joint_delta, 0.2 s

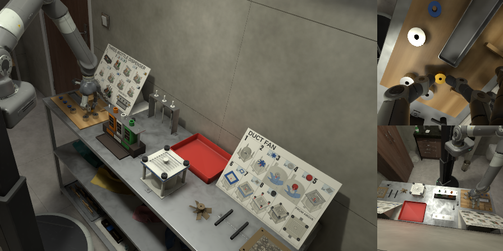R joints -1 60 -18 101 31 28 -38, 571 -122 43, 0 0 -100, 98 -22 0, 20, tips 0 -22 176, 30 114 165, 0 21 178, -30 112 167. Torso joints 937. Base. Camera -779 -708 978, 82 2 -57, 11 -99 13

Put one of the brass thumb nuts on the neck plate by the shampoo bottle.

R493481491511490514503485t500507498i500492505m500492497r500494503 B500500500
